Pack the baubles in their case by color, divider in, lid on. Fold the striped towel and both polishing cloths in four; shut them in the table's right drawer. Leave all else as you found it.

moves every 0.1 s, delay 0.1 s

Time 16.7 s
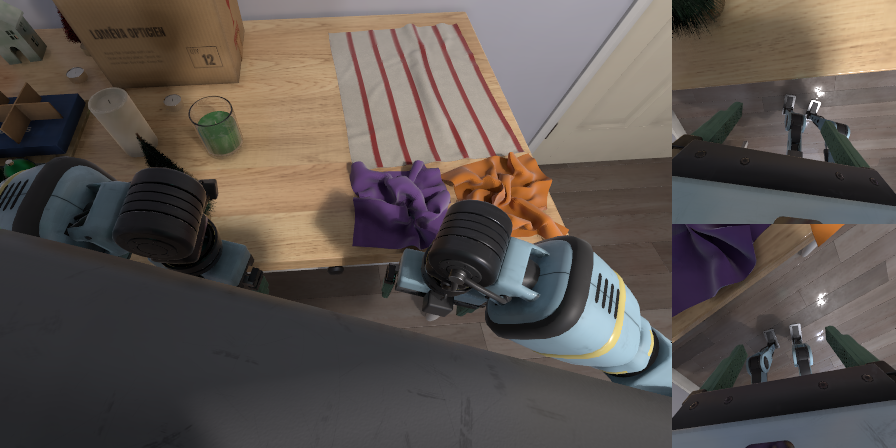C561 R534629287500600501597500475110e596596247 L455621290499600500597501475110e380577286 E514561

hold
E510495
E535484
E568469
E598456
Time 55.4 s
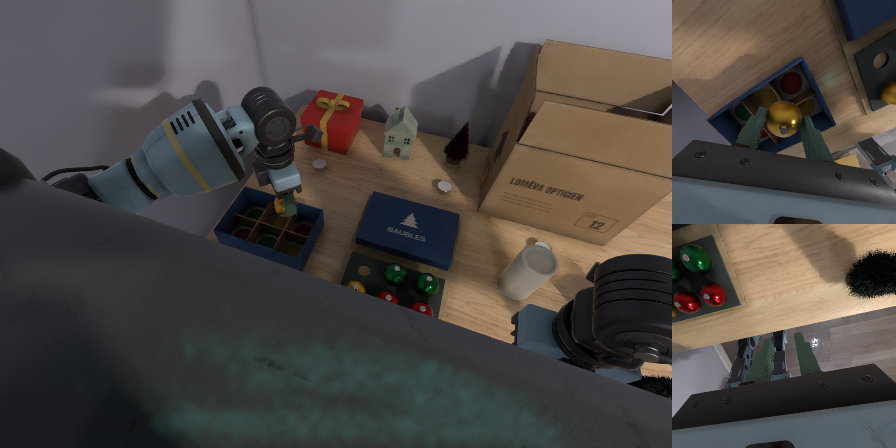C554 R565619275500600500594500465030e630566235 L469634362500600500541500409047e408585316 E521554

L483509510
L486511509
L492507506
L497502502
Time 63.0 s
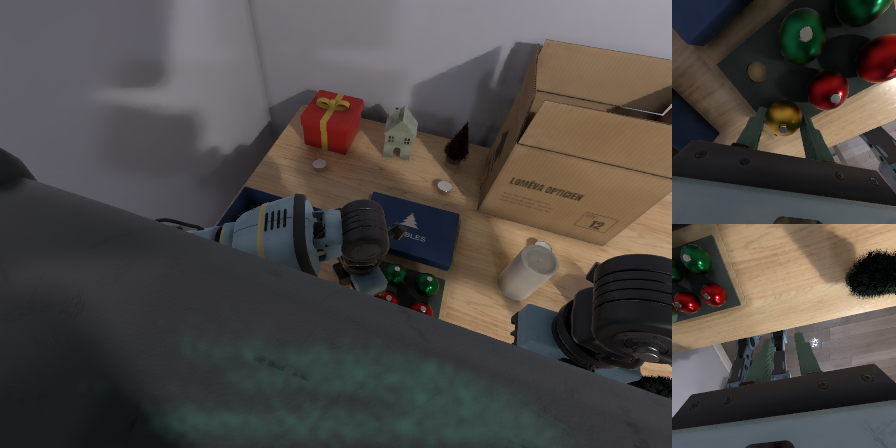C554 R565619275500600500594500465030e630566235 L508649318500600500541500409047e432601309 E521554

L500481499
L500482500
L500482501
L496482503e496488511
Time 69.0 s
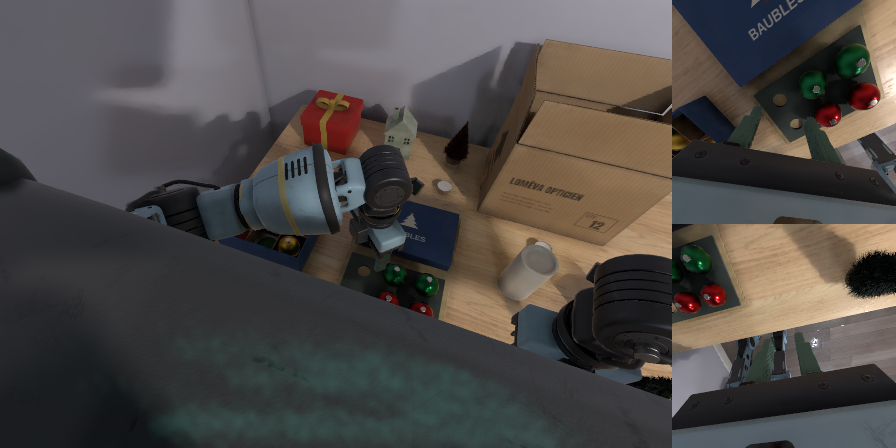C554 R565619275500600500594500465030e630566235 L519639331500600500541501409060e444592317 E521554

L525507492
L520512494
L516514495
L508510497
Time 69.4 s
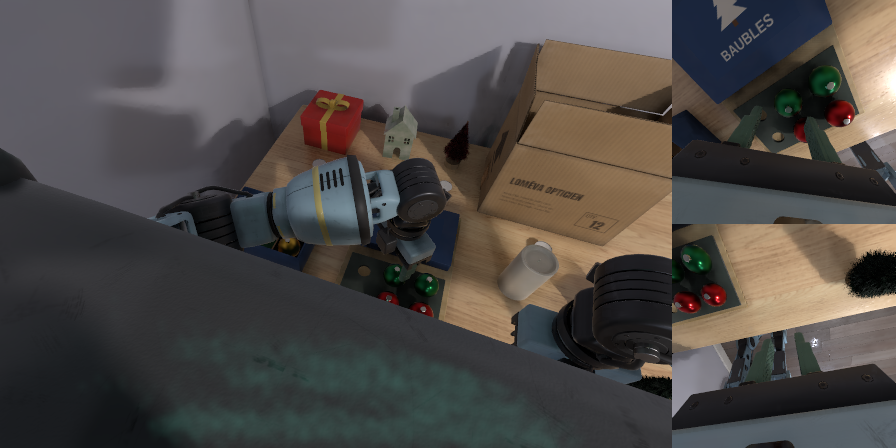C554 R565619275500600500594500465030e630566235 L528643328500600500541501409060e453593315 E521554

L502503499
hold
hold
L500506500
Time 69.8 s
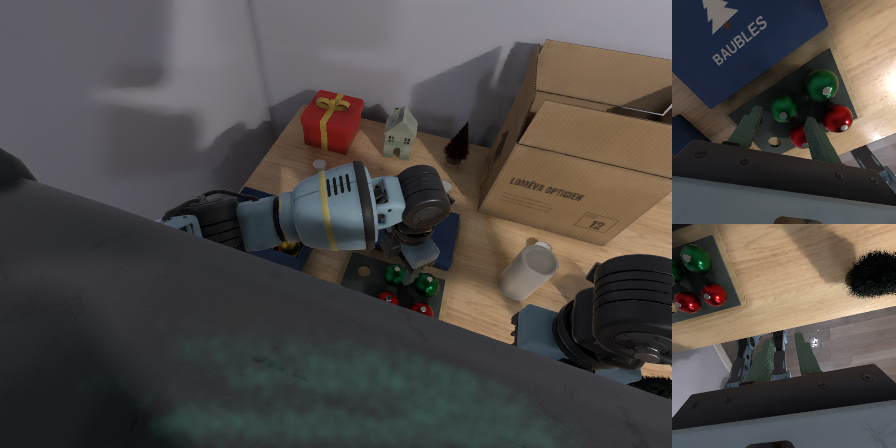C554 R565619275500600500594500465030e630566235 L529644328500600501541501409060e454593314 E521554

L500511500
L500513500
L500512501
L500513501
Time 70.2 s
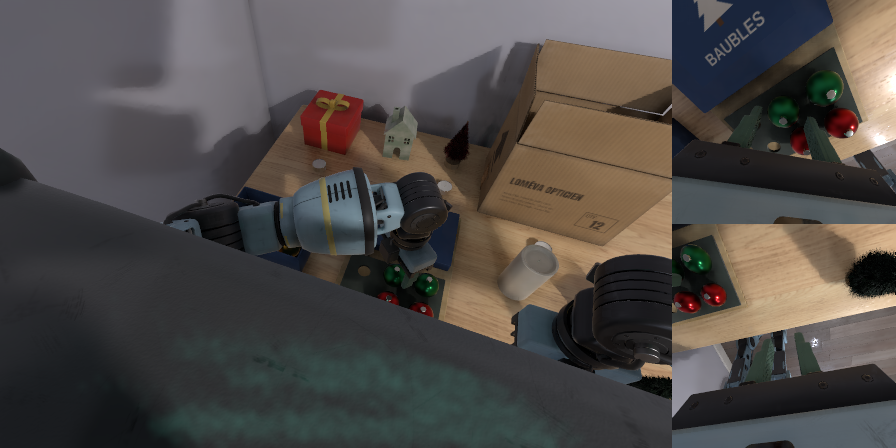C554 R565619275500600500594500465030e630566235 L529649328500600500541500409060e454595313 E521554

L499513501
L500508501
L500502500
hold
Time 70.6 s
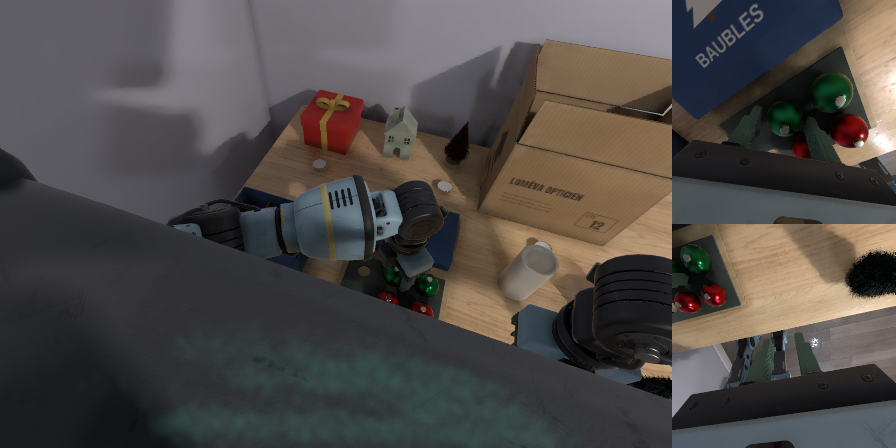C554 R565619275500600500594500465030e630566235 L528653328500600500541500409060e454596312 E521554

hold
L500500500499500500497
L500500500500500500496
L500500500500500500497
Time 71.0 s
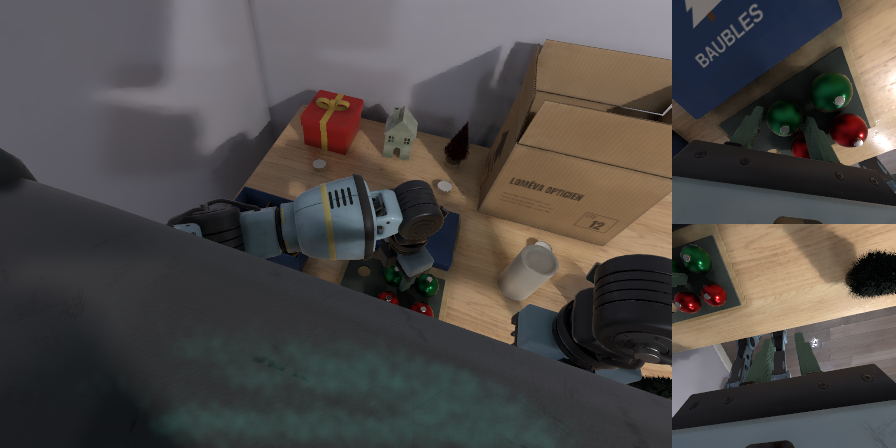C554 R565619275500600500594500465030e630566235 L528653328500600500541500409056e454596312 E521554

hold
L500500500500500500497
hold
L500500500500500500497
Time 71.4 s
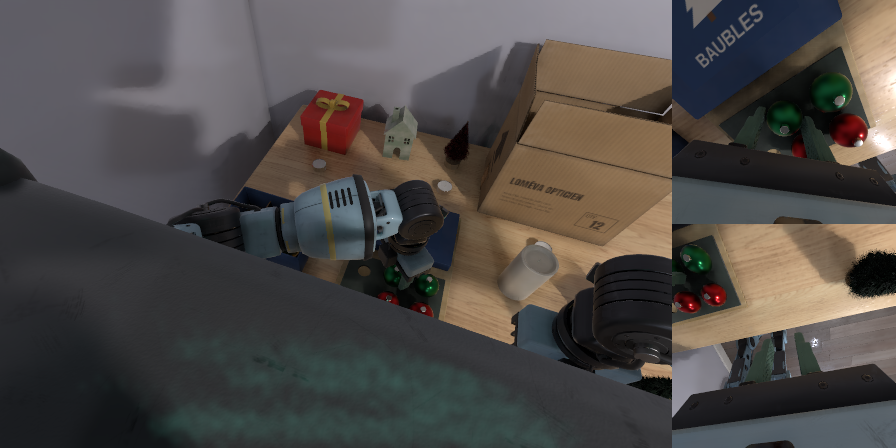C554 R565619275500600500594500465030e630566235 L528653328500600500541500409051e454596312 E521554

hold
L500500500500500500497
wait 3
L500492500
L500483500
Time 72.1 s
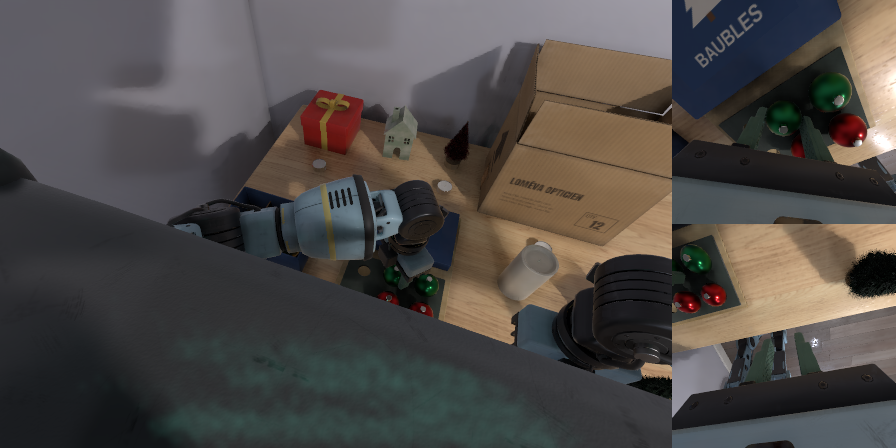C554 R565619275500600500594500465030e630567235 L528652328500600500541500409047e454595312 E521554

L500480501
L499481501
L500482500
L499482500
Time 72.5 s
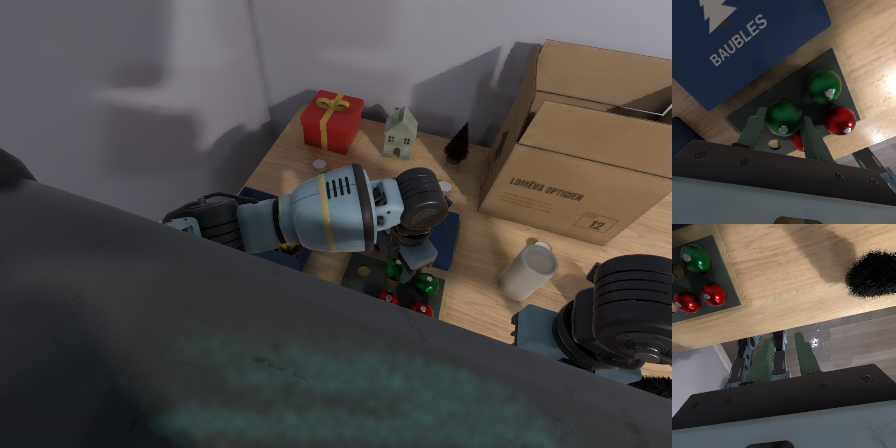C554 R565619275500600500594500465030e630566235 L528644328500600500541500409047e453593315 E521554

L495482502
L490481506
L484484509
L478488511e480493508
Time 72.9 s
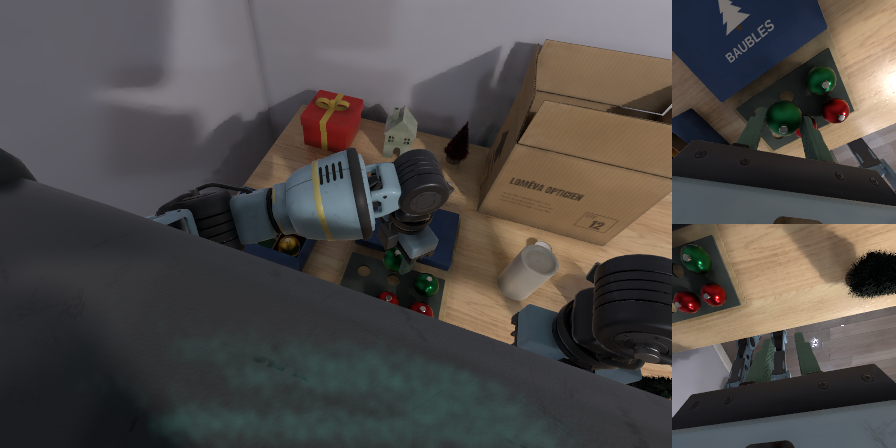C554 R565619275500600500594500465030e630566235 L525636330500600500541500409047e450591317 E521554

L475494513e476494507
L473498515
L469500516
L465500518
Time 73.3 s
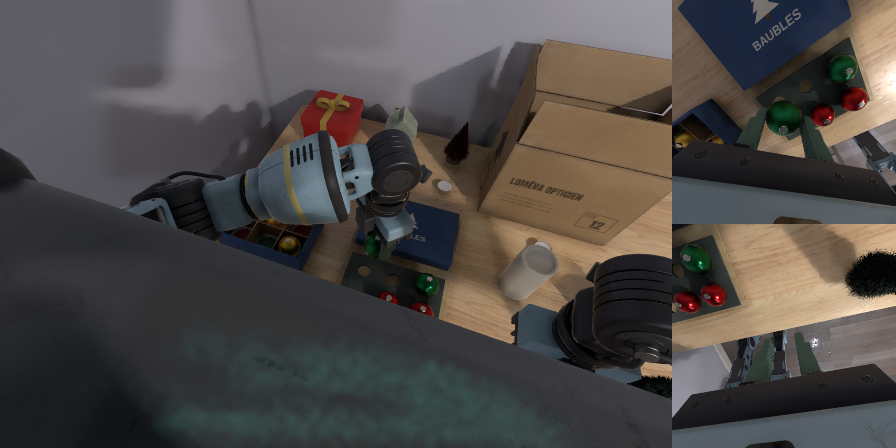C554 R565619275500600500594500465030e630567235 L514633336500600500541500409047e438589320 E521554

L462500520
L460500521
L458500522
L456500523
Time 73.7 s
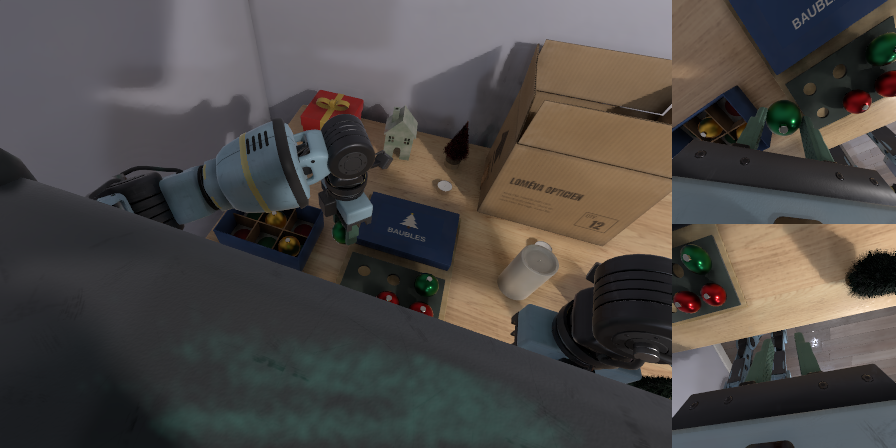C554 R565619275500600500594500465030e630566235 L497633345500600500541500409047e423587320 E521554

L456500523
L456500523
L458500523
L459500522
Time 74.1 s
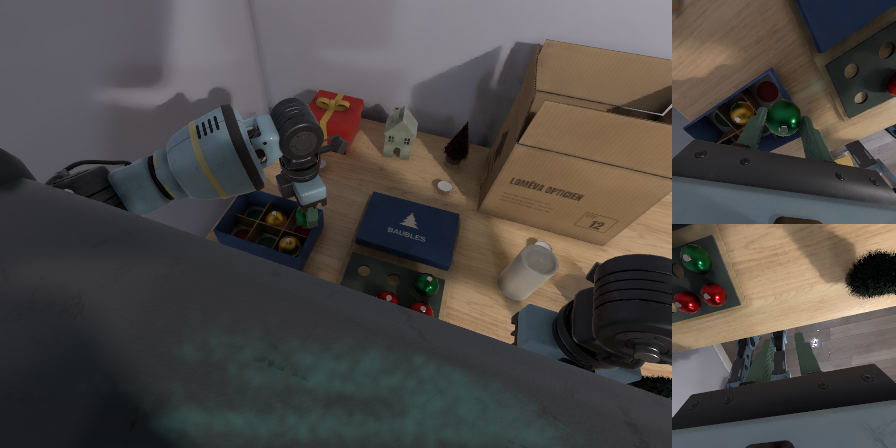C554 R565619275500600500594500465030e630566235 L478633355500600500541500409047e410582318 E521554

L461500520
L464501519
L467500517
L471500515
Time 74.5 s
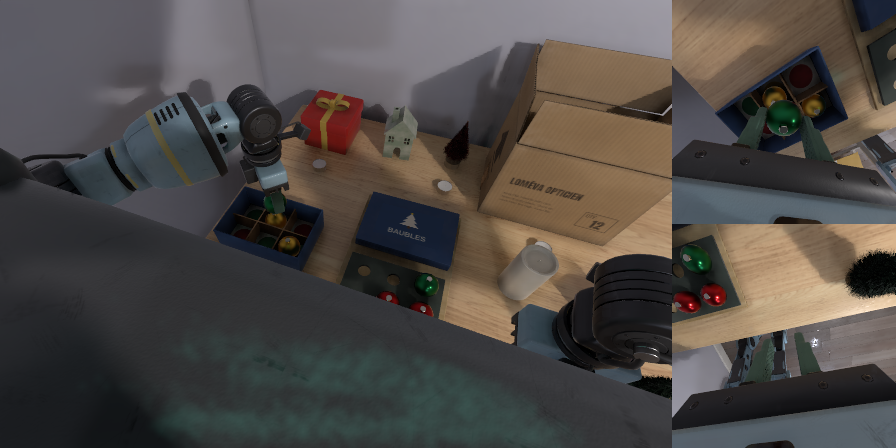C554 R565619275500600500594500465030e630566235 L462633364500600500541500409047e401579316 E521554

L475503513
L480506511
L482509509
L485511508
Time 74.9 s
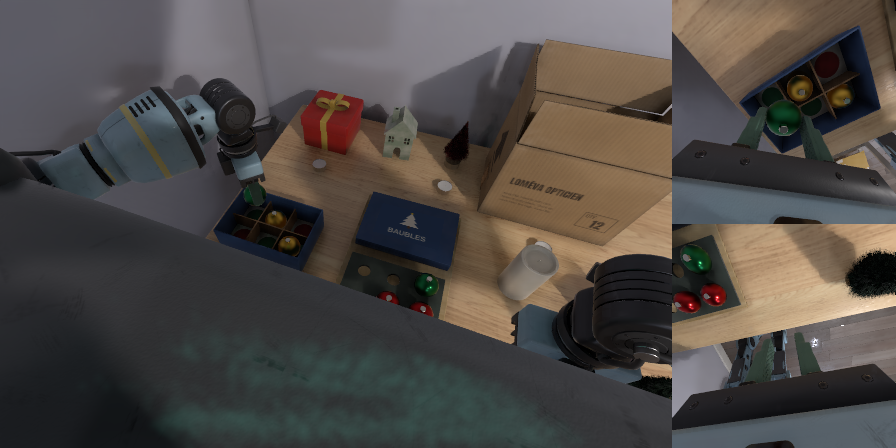C554 R565619275500600500594500465030e630566235 L451635369500600500541500409047e397577314 E521554

L491508505
hold
hold
hold
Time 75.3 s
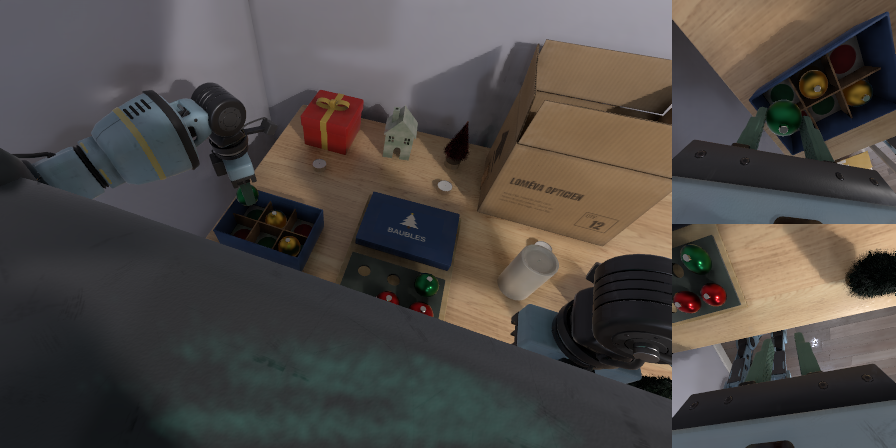C554 R565619275500600500594500465030e630566235 L448637371500600500541500409047e397577314 E521554

L500510500
L499519501e503503500
L499521501
L500517502
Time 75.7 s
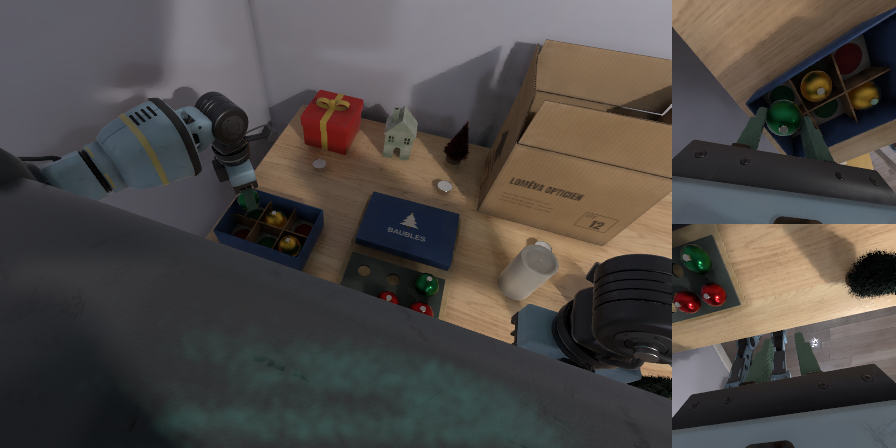C554 R565619276500600500594500465030e630566235 L448643371500600500541500409047e398579314 E521554

L500515500
L499511500
L499509500
L500508500
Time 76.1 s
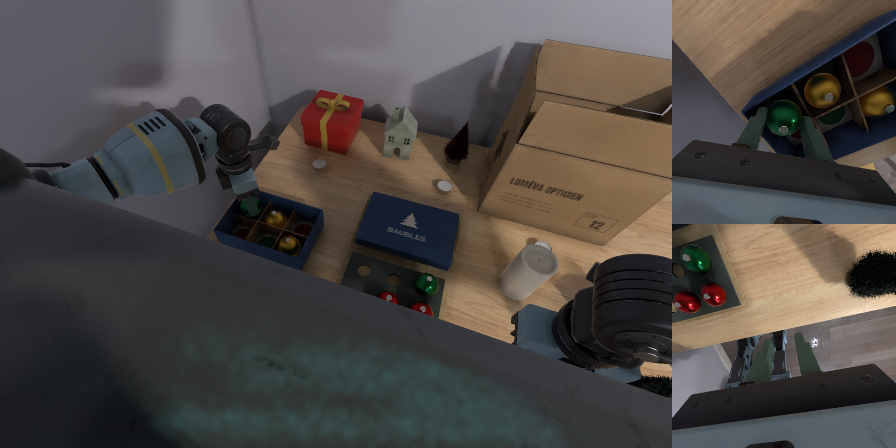C554 R565619276500600500594500465030e630566235 L447649371500600500541500409047e399581314 E521554

L501506500
L501503500
L500501500
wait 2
L500501500500500500506
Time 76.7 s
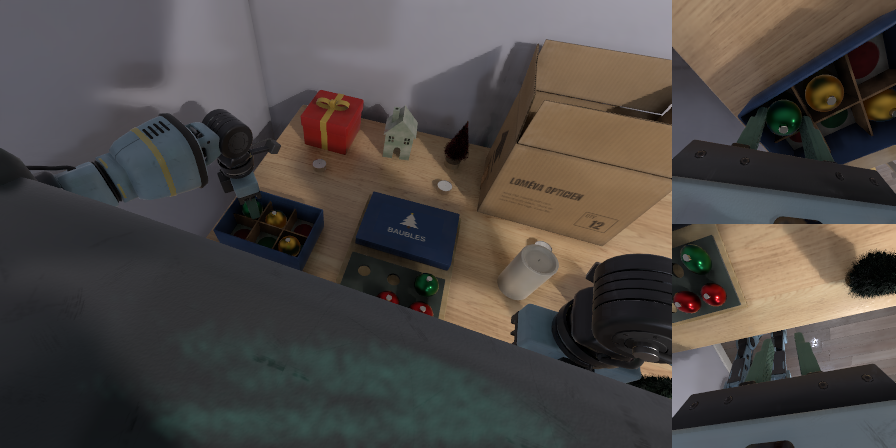C554 R565619276500600500594500465030e630566235 L448651371500600500541500409047e400581313 E521554

hold
hold
hold
hold
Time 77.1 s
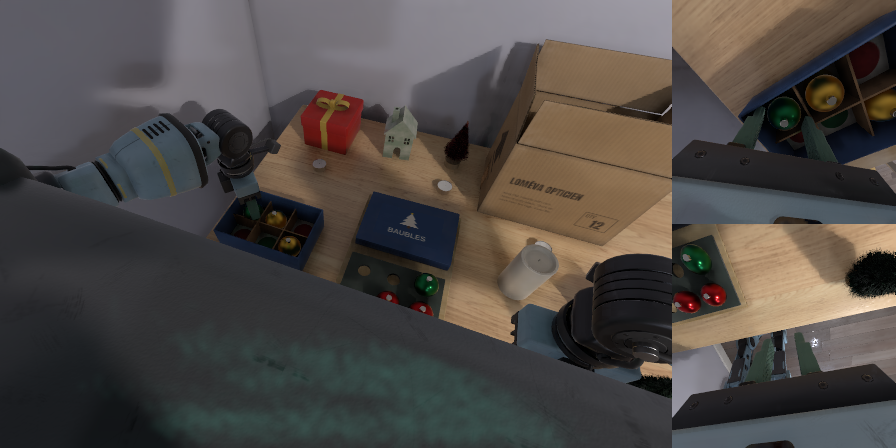C554 R565619276500600500594500465030e630566235 L448651371500600500541500409052e400581313 E521554

hold
L500492500
L500484500
L499481500
L501484499500500500504
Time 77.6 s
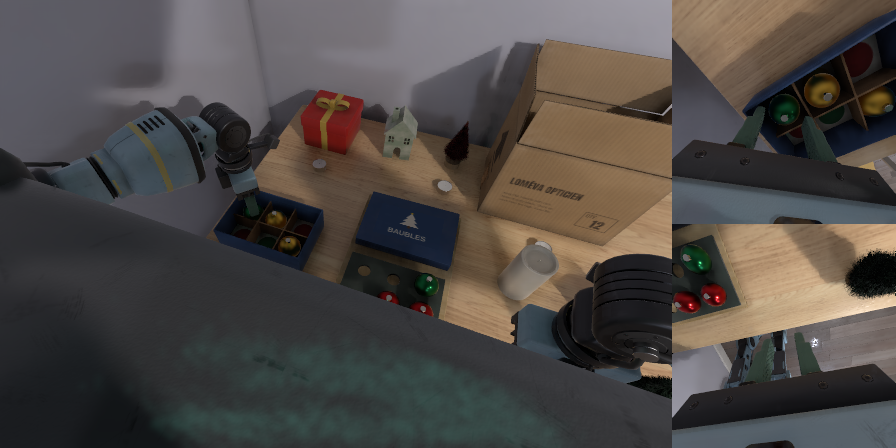C554 R565619276500600500594500465030e630566235 L448645371500600500541500409053e398580314 E521554

L505485496
L511486492500500500506
L517490487
L522493483
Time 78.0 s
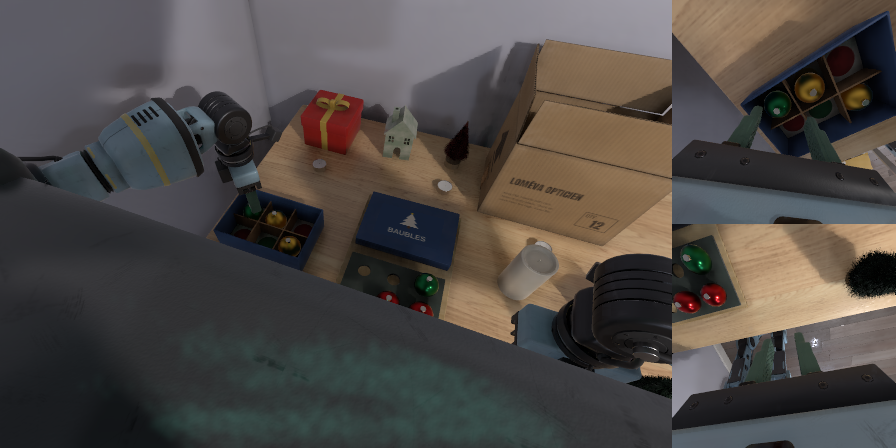C554 R565619276500600500594500465030e630566235 L452640368500600500541500409060e398579314 E521554

L525496480
L527498480
L530500477
L533500474
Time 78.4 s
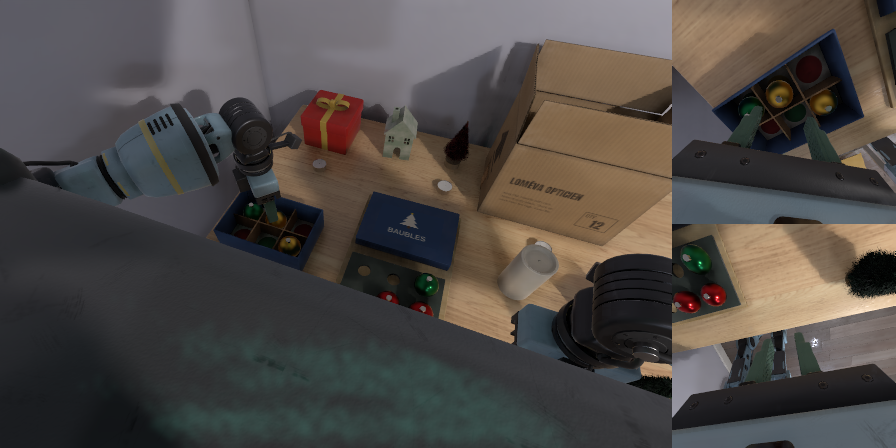C554 R565619275500600500594500465030e630566235 L464638359500600500541500409060e402582314 E521554

L536500472
L538500470
L540500469
L541500468e526511504
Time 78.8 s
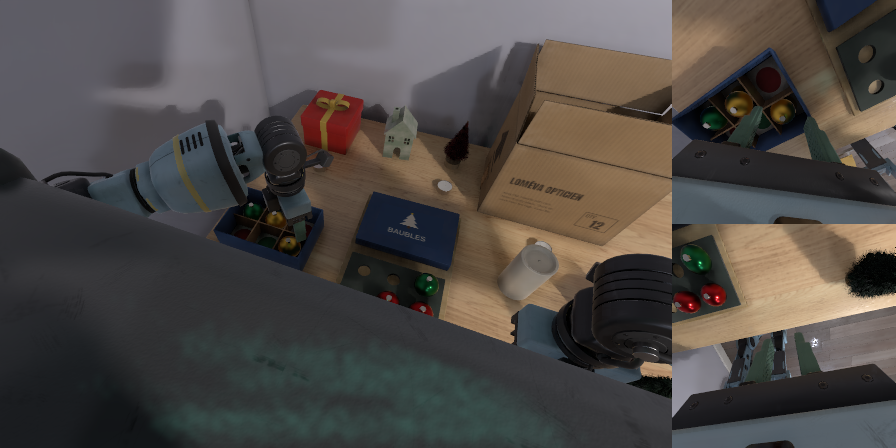C554 R565619276500600500594500465030e630566235 L480638346500600500541500409060e410587315 E521554

L541500468
L540500469
L540500469
L538500470
